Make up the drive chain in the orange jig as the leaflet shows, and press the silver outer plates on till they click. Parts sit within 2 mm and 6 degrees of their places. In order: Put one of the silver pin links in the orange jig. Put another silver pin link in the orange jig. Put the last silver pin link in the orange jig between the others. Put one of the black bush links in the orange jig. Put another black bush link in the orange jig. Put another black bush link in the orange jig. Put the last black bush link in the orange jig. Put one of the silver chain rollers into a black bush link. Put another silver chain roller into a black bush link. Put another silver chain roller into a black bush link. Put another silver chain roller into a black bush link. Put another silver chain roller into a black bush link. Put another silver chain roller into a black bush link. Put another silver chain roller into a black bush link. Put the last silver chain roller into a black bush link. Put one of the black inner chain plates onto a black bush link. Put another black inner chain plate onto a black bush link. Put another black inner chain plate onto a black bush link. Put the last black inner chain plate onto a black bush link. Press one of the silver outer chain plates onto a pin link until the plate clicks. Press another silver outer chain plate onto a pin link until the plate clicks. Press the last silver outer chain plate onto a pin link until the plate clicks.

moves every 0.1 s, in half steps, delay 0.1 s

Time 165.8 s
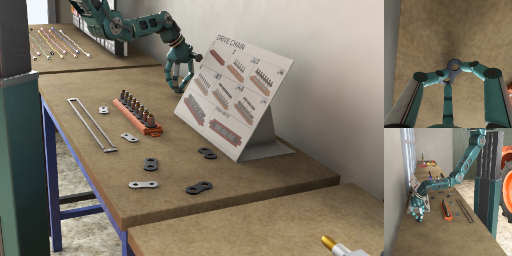C521 R493627695500600500405500470039t500492651i533519652m468519652e437565637

hold
hold
hold
R488490490
R473480478501498502500
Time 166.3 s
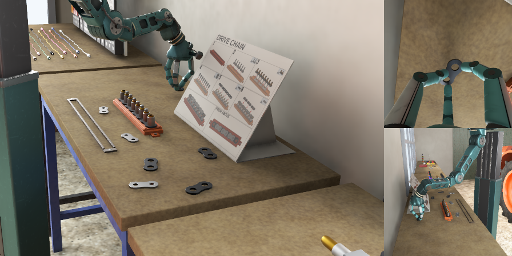C521 R493626695500600500405500470039t500492651i533519652m468519652e437565637

R456478466501496502500
R442478457500496500500
R429478449498494501500
R421478442498492501500
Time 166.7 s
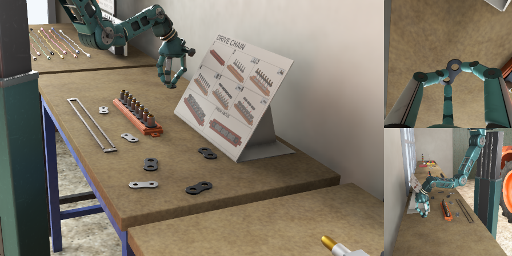C521 R485621688500600501405500468039t500492651i533519652m468519652e430572629

R417482439499494503500
R418484436499494503500
R418484436497492504500
R420488440497492504500
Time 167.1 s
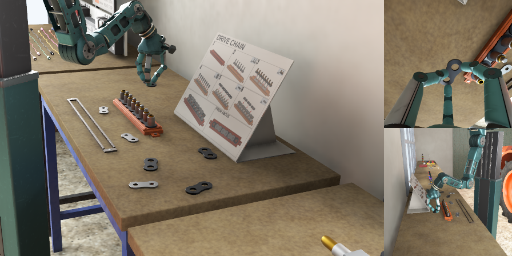C521 R467617675499600500407500463039t500492651i533519652m468519652e418580615

R432494450
R446500460498496501500
R467510474
R485518488
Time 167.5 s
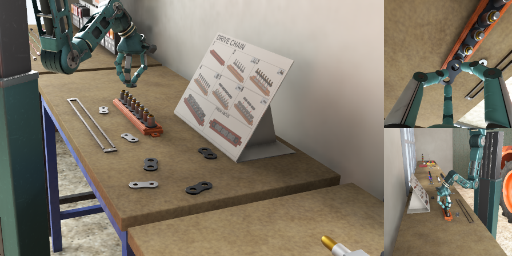C521 R452615663499600499409498459039t500492651i533519652m468519652e409584603

R494512496
hold
R500500500
hold
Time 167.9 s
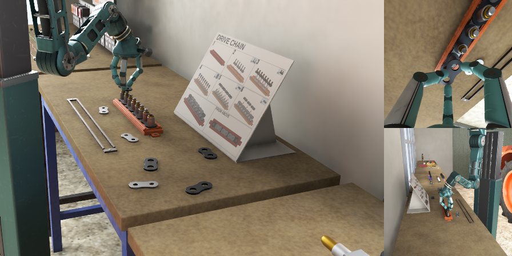C521 R450618662498600499409498458039t500492651i533519652m468519652e407584600

hold
R501504502499500503500
R502508504
R501512502
R500514500
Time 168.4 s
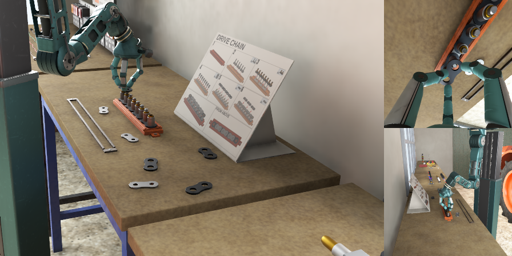C521 R450619662497600499409497458039t500492651i533519652m468519652e408584601

R499512498
R500510500
R500508500
R500508500
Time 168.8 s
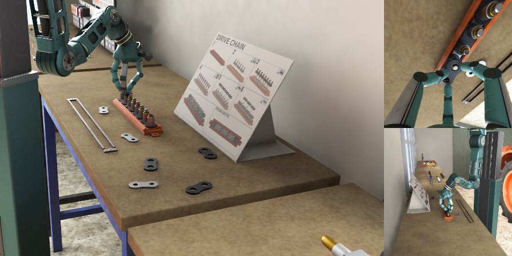C521 R450621662497600499409497459039t500492651i533519652m468519652e407584600

hold
hold
hold
R500500500t500497499i490494497m509495497
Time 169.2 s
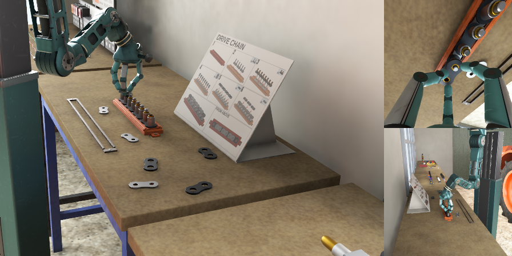C521 R450622662497600499409497459039t500492651i533519652m468519652e407584599

R500498500t500475503i501500500m498501500
R500494500t500465503i508505501m491505501
R502482499t500466502i511506501m489507501
R504472491498504501500t500480499i509505500
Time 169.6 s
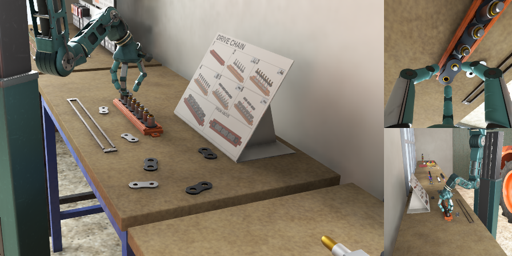C521 R450621662497600498409497458064t500465653i537521653m463521652e407584599

R514474466498516501500i504502500m496502500
R525482438500528500500
R532488414499538498500
R538492402499544498500
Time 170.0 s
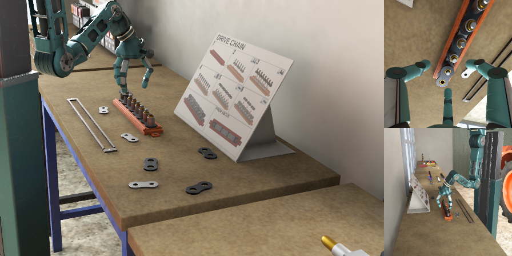C521 R454616653497600499404496473082t500451652i543525653m457525652e407584598

R539496400499544498500
R540498401497544499500
R540500401497546499500
R541502400496546497500
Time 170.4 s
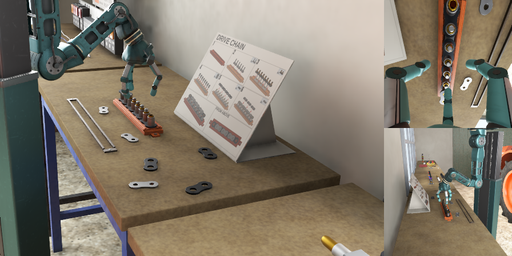C521 R462615631497600500400497506082t500451652i543525653m457525652e403585592

R541504400496544497500
R540504399496544497500
R539504400497546499500
R541504400499546498500
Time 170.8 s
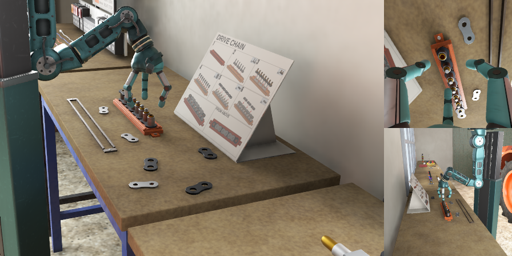C521 R471616609498600500408498540082t500451652i543525653m457525652e401584591

R541504400496546497500
R541504400496546497500
R541506400497544499500
R541508400497544499500
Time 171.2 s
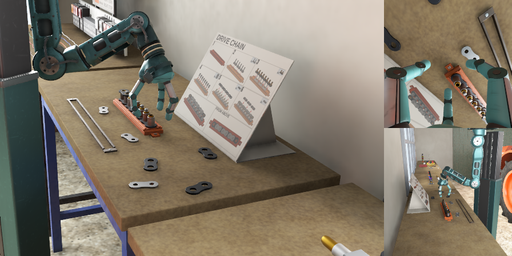C521 R479617587498600500427499569082t500451652i543525653m457525652e406585593

R543508400497546499500
R543508400497546499500
R541508400498544496500
R541508400498544496500
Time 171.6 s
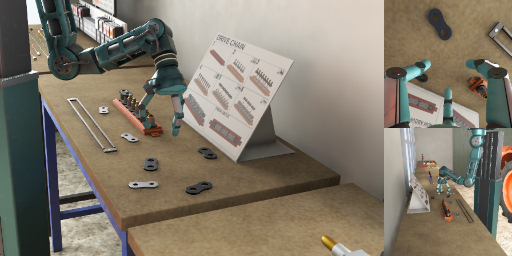C521 R488619565499600500455499589082t500451652i543525653m457525652e418583591

R541510400497546499500
R541512400497546499500
R541512400497544499500
R540514401499544498500
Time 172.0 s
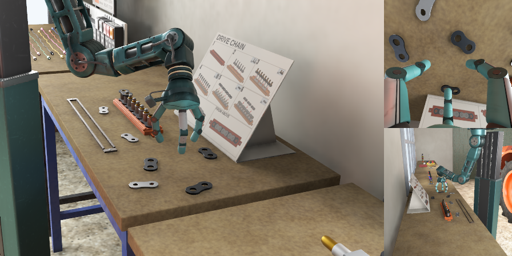C521 R497621543499600500488500599082t500451652i543525653m457525652e432579583

R539516404499544498500
R536518408499542498500
R532522421497534499500
R524526441498526501500
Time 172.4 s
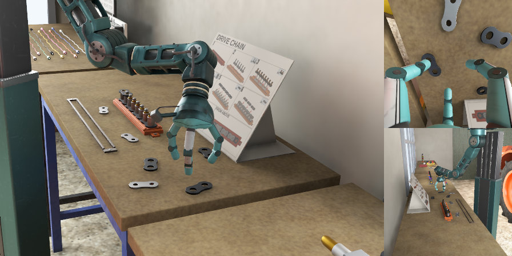C521 R505625522500600500520500598082t500451652i543525653m457525652e448569571

R512528467500516500500
R504526487499508498500
R500518500
R499506503
